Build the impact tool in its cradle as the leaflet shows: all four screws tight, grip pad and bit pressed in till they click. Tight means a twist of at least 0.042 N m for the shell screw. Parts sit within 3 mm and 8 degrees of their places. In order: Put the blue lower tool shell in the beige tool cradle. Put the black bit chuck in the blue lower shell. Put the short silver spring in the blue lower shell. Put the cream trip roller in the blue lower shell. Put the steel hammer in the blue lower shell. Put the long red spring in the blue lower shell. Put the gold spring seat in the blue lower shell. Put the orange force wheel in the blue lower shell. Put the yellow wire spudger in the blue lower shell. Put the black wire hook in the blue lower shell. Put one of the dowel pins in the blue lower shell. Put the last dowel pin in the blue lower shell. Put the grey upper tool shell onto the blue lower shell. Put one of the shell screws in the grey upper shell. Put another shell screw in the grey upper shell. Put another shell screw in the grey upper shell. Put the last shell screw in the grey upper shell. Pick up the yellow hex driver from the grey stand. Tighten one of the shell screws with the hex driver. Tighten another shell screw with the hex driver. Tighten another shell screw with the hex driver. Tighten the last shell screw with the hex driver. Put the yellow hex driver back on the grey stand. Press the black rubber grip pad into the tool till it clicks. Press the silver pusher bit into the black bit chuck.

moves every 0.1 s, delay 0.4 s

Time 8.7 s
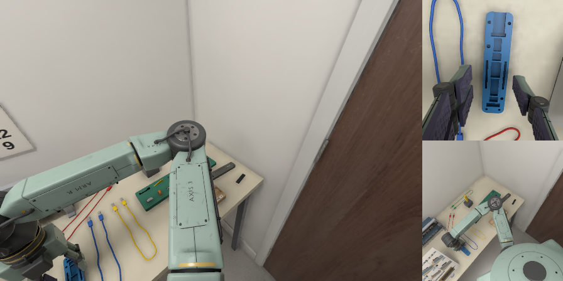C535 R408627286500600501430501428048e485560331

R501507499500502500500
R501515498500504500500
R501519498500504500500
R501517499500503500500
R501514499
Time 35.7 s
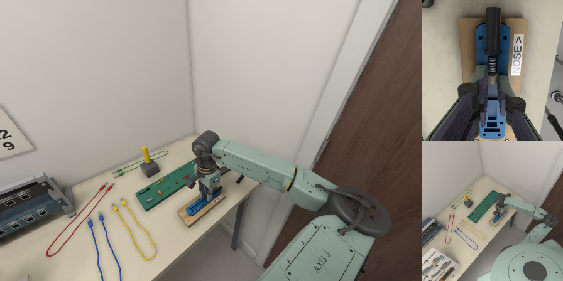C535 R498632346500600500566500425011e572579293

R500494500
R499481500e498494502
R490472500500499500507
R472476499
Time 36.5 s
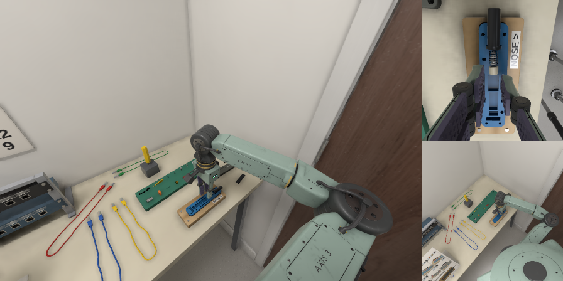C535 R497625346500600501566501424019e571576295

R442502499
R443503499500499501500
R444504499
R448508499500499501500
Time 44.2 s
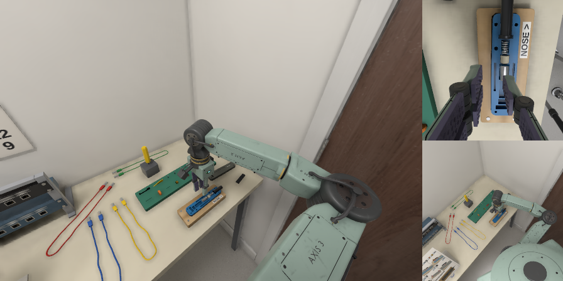C535 R492622349500600500566500425024e568574298

R473512535501499500500
R480517526
R490521514
R497517504
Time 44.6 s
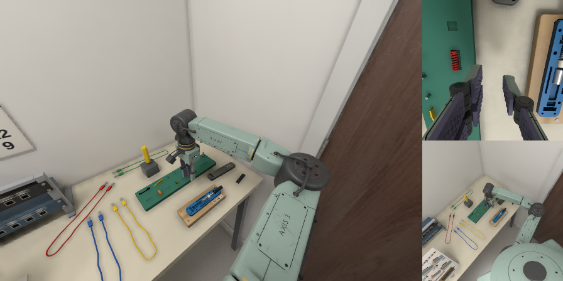C535 R479622366500600499568499426024e554572313

R500509500
hold
hold
R500504501500499500500e501507500
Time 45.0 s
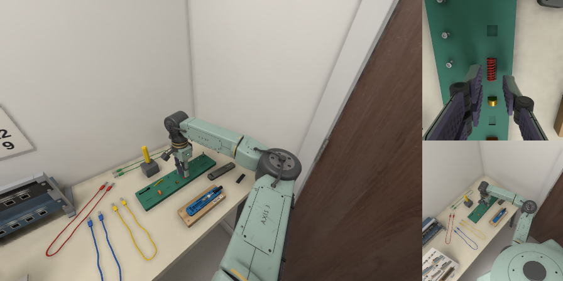C535 R472630375500600499568499427024e544575321

R500508501
R500510501
R501508500
R501504500
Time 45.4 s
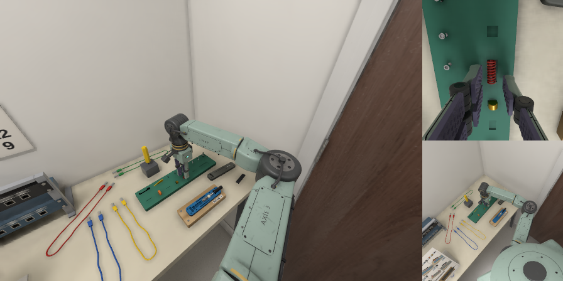C535 R472631375500600500568500427024e544576321

hold
hold
R500500500500500500476
hold
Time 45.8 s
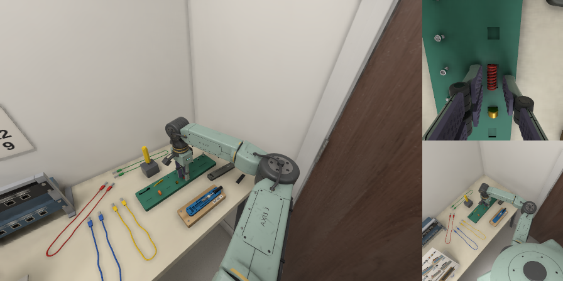C535 R472635375500600500569500427024e544579321

hold
hold
hold
hold
hold
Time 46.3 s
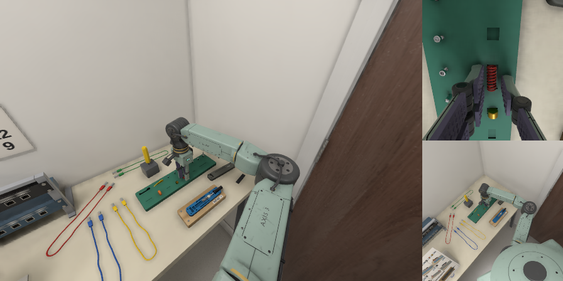C535 R472635375500600500569500427017e544579321

hold
hold
hold
R500489500
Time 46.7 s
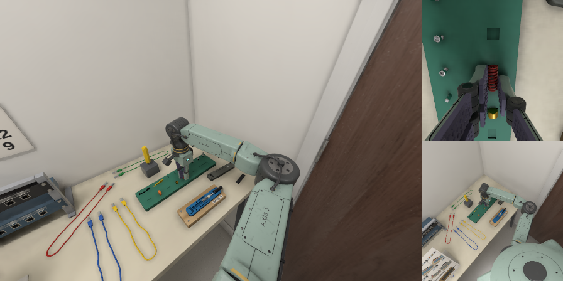C535 R472635375500600500569500427011e544579321

R501477498
R505470488
R511471477500501500500
R516480465
R520491458499501500500
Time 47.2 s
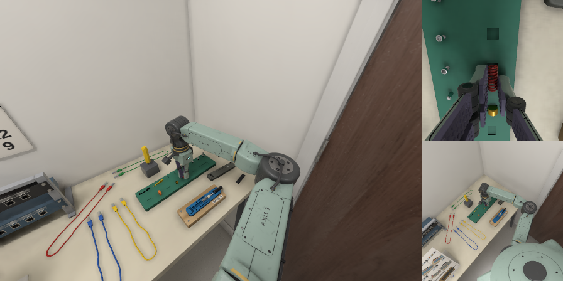C535 R472632375500600500569500427011e544578321

R521497455499502500500
R522497454
R521498455499501500500
R519502458499501500500
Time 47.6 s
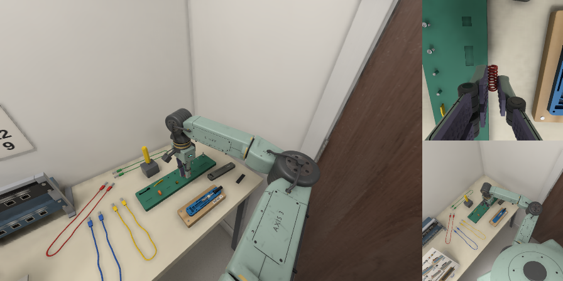C535 R477622364500600501568501427011e551573316

R514511469
R509519481498501500500
R504522491
R501519497
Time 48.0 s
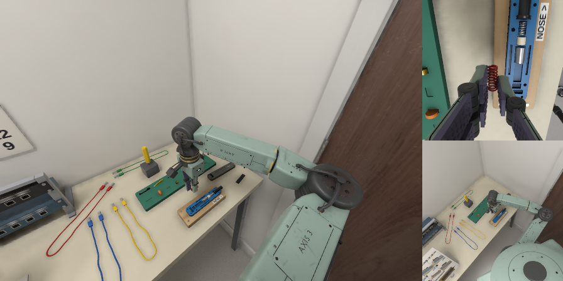C535 R487621343500600501566501425011e566573300

R500512499
hold
hold
hold
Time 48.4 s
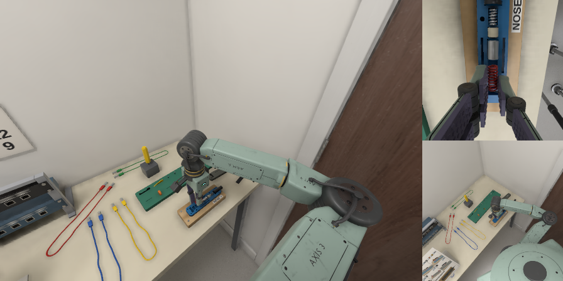C535 R489629338500600500565500424011e569577297

R500501500
R500504500
R500506500
R500505501
hold
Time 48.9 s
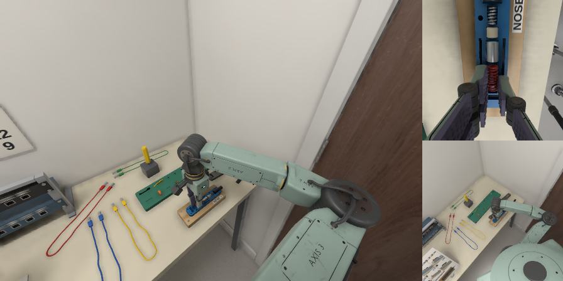C535 R489630337500600500565500424011e569577297

hold
R499500500500500500514
R500500500500500500508
R500500500
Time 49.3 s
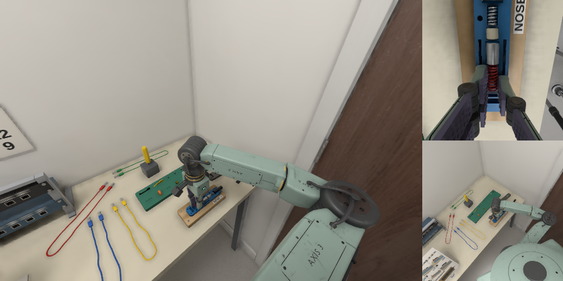C535 R489632338500600500565500424011e569578297

hold
hold
hold
hold
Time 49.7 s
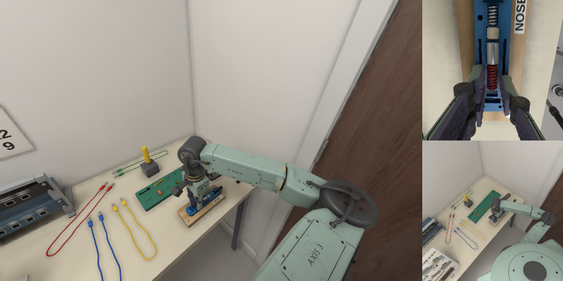C535 R489632338500600500565500424021e569578297

hold
R500499500
R500491500
R499479501500500500506
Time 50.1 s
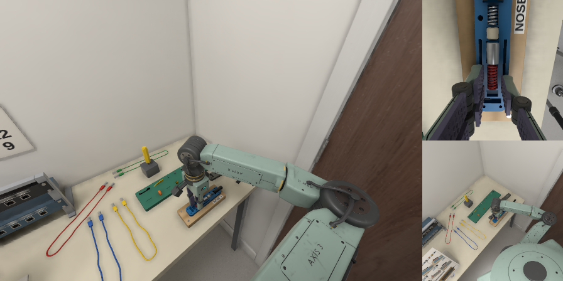C535 R489632338500600500565500424019e569578297

R492474510
R482477522500499500500
R474487533
R470497538500498500500
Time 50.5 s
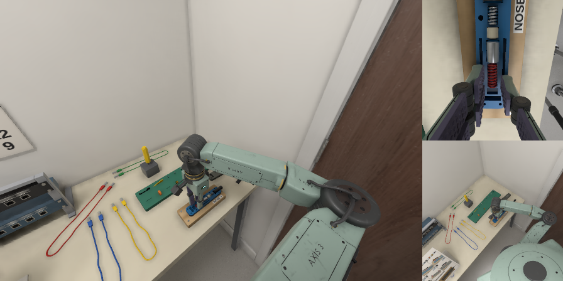C535 R489628338500600500565500424020e569576297

R468502540
R468504540501499500500
R471508537501499500500
R474513533501499500500
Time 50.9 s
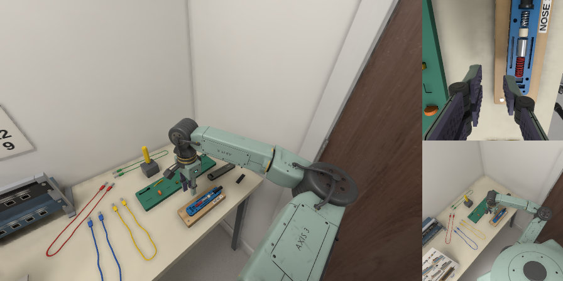C535 R481621348500600499566500425025e562572305

R483518521501499500500
R493521510
R499516503e499512502
hold
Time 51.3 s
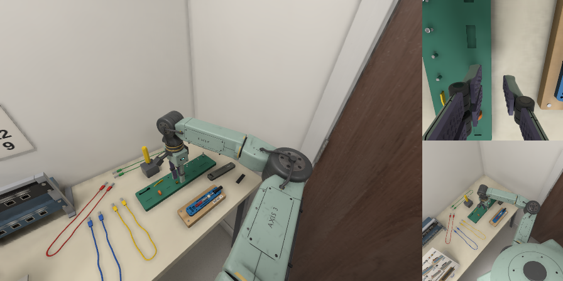C535 R468624364500600499568499426025e547572318

hold
hold
R500504500
R500508500
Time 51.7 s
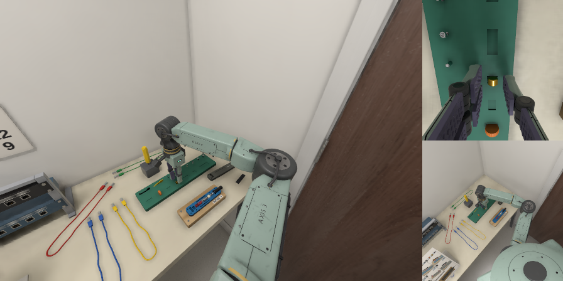C535 R465631368500600499568499427025e542576322

R500510499
R500508499
R500505500
hold
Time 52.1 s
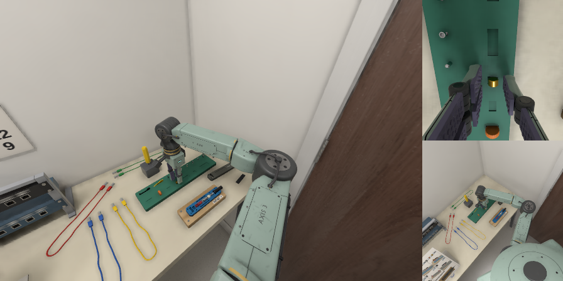C535 R465632368500600500568500427025e542577322

hold
R500500500500500500475
hold
hold
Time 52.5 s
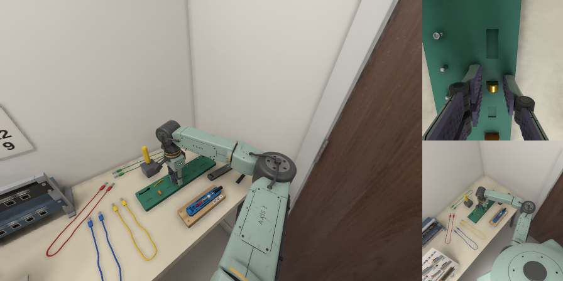C535 R465635368500600500568500427025e543578322

hold
hold
hold
hold
hold
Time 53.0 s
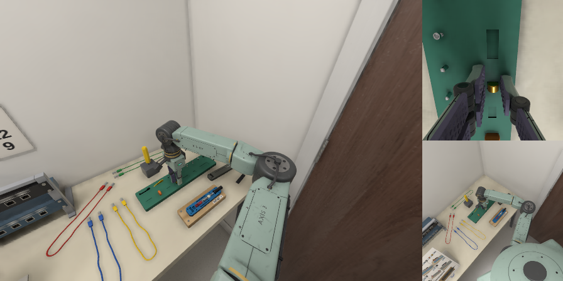C535 R465635368500600500568500427014e543578322

hold
hold
R500486499
R502472497
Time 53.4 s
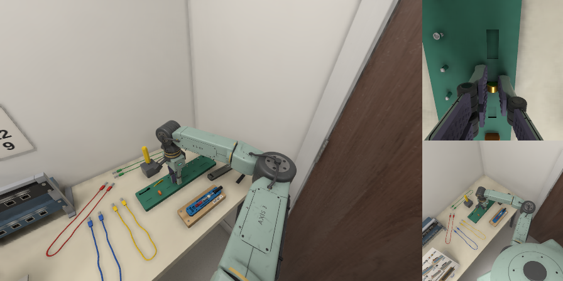C535 R465635368500600500568500427012e543578322

R511468485
R521474470500501500500
R529483459
R531491455499502500500
R532496454
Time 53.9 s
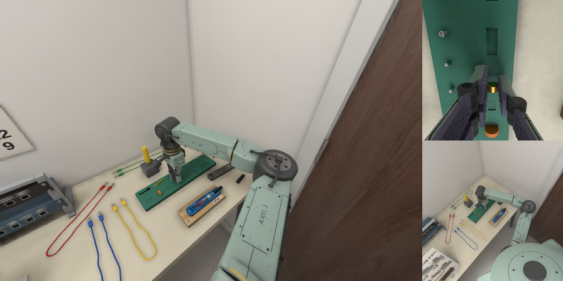C535 R465629368500600500568500427012e543575321

R531499455499502500500
R524508464
R518518474
R509523487
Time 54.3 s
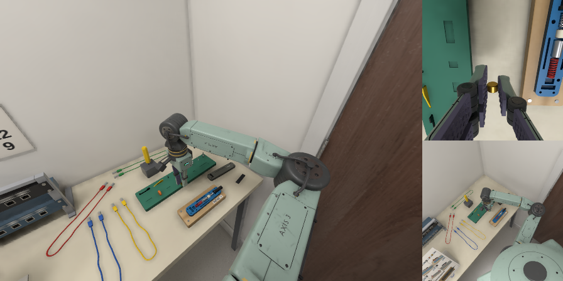C535 R476621352500600501567501426012e556572311

R503522495
R500513499
R500505500
hold
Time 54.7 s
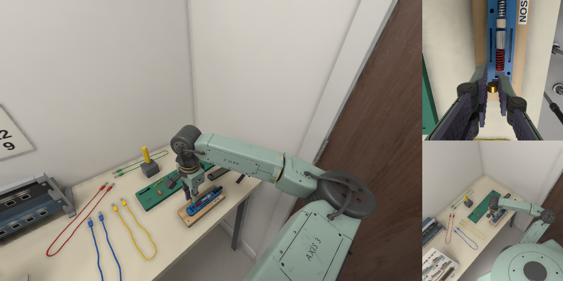C535 R486624337500600501566501425012e568574299

hold
hold
R500502500500501500500
R500504501
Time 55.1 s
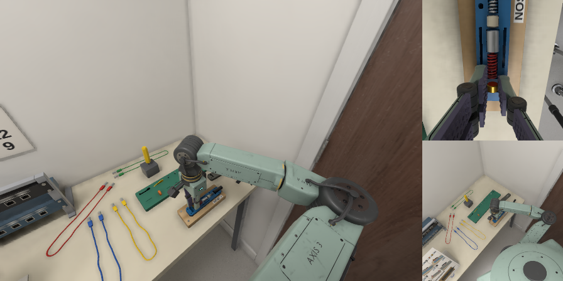C535 R487630336500600500566500425012e569577298

R500505501
R500505500
hold
hold
hold
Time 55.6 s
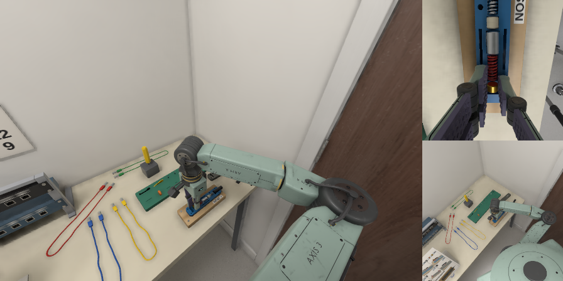C535 R487631336500600500565500424012e569578298

R500500500500500500515
R500500500500500500508
hold
hold
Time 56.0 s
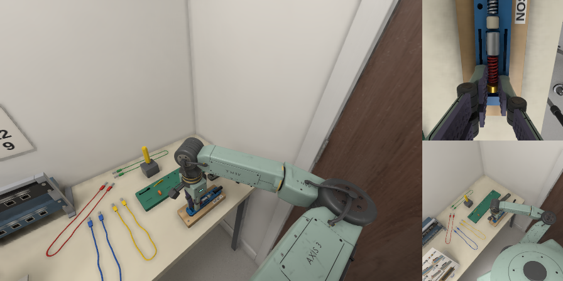C535 R487632336500600500565500424012e569578298

R500498500
R500488500
R498476502500500500514
R484474508
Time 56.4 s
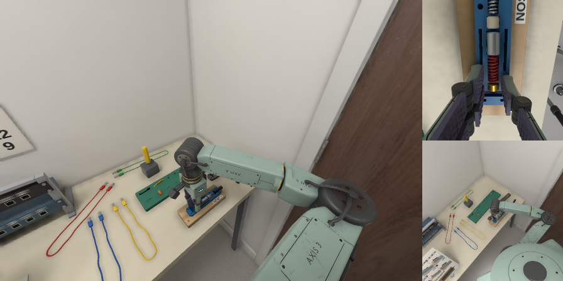C535 R487632336500600500565500424020e569578298

R469479515500499500500
R457488520
R453496522500498500500
R452501522500498500500
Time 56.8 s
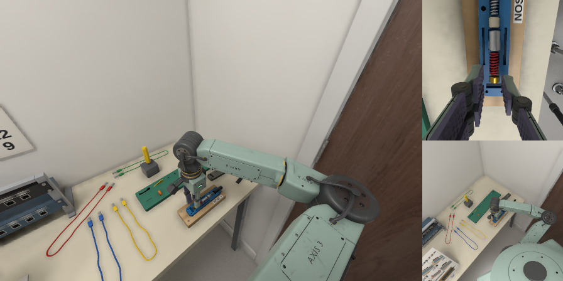C535 R486625337500600500565501424023e568575298

R452503523e457501532
R456507521501499500500e459503527
R462511518e465506521
R476517511501499501500
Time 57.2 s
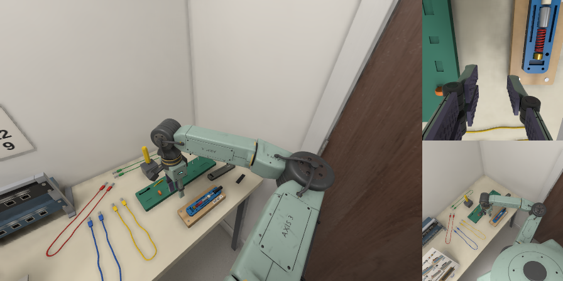C535 R468621345500600500567500426034e555570312

R491520505
R499515501
R500506500
R500501500500500500500
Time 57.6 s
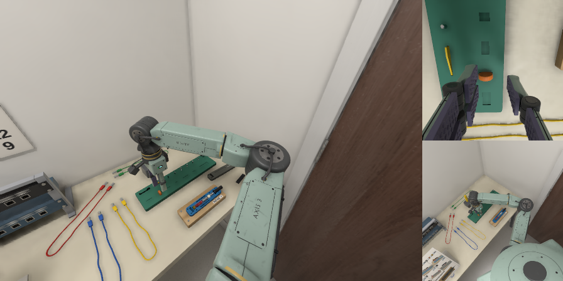C535 R451624353500600500568500426034e537571324

hold
hold
hold
hold
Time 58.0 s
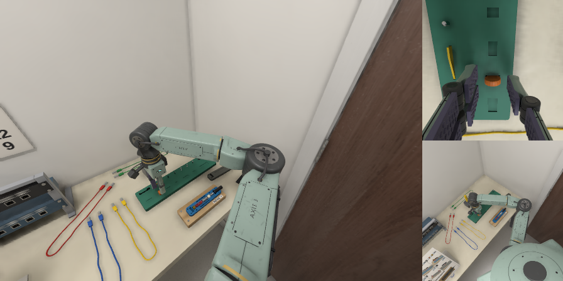C535 R450629354500600500568500427034e536574325

R500505500
R500510500
R500512500
R500511500
R500506500
hold
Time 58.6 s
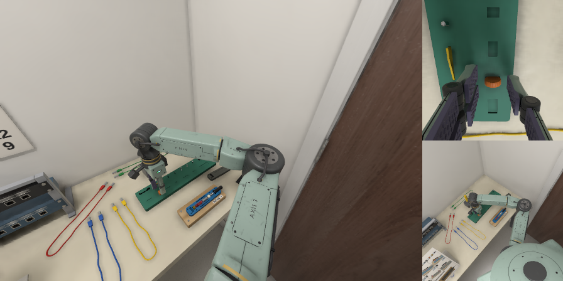C535 R450631354500600500568500427034e536575325

R500500500
R500500500500499500466
hold
R500500500500500500500
